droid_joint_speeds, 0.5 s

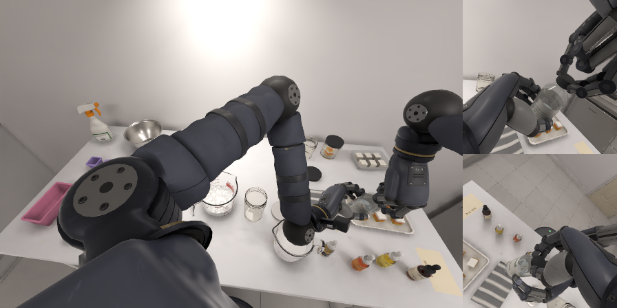R joints 99 0 -99 66 -75 105 16, 538 21 1177, 23 20 -95, -61 -73 -30, 16, tips 15 30 124, 25 58 124, 6 64 125, -10 43 56, -22 42 51. L joints 94 12 -147 114 -11 -95 -157, 549 42 1099, 69 -62 -38, -72 -61 -33, 42, tips 17 -18 124, 21 -76 126, 4 -75 126, -13 -71 121, -28 -70 109. Torso joints 865. Camera 99 64 1577, 43 54 -72, 79 -62 0

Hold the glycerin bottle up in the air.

[-0.22, 0.37, 0.28, 0.02, 0.53, -0.50, 1.52, 0.98, 0.003, 0.000, -0.001, 0.000, 0.002, 0.000, 0.000, 0.000, 0.000, 0.000, 0.000, 0.000, 0.000, 0.000, 0.000, 0.00, 0.00, -0.01, 0.00, -0.01, -0.02, 0.00, 0.71, 0.000, 0.000, 0.000, 0.001, 0.002, -0.002, 0.000, 0.000, 0.000, 0.000, 0.000, 0.000, 0.000, 0.000, 0.000, 0.001]
